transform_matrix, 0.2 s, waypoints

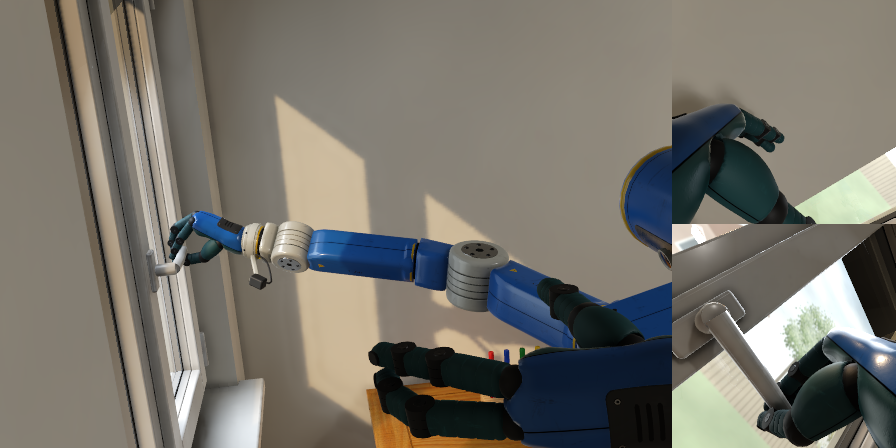R 843 -524 1310, 88 -14 -45, 46 7 89, 0, tips 17 29 125, 20 40 121, 5 45 121. L 347 350 1520, 53 -85 1, -84 -52 13, 96, tips 15 12 123, 21 -106 124, 4 -106 125. Base. Camera 363 782 1711, 13 -95 -27, -99 -11 -9
right matrix: 0.095 0.458 0.884 0.843 0.987 0.070 -0.143 -0.524 -0.128 0.886 -0.446 1.310; gripper: 0.000; thumb: 0.017 0.029 0.125; index: 0.020 0.040 0.121; middle: 0.005 0.045 0.121
left matrix: 0.112 -0.843 0.526 0.347 0.075 -0.520 -0.851 0.350 0.991 0.135 0.005 1.520; gripper: 0.096; thumb: 0.015 0.012 0.123; index: 0.021 -0.106 0.124; middle: 0.004 -0.106 0.125
base: 0.000 0.000 0.000

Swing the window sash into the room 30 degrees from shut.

right matrix: 0.043 0.428 0.903 0.816 0.992 0.089 -0.090 -0.532 -0.118 0.899 -0.421 1.311; thumb: 0.020 0.066 0.109; index: 0.019 0.031 0.116; middle: 0.005 0.043 0.119
left matrix: 0.108 -0.844 0.526 0.343 0.076 -0.520 -0.851 0.352 0.991 0.132 0.008 1.521
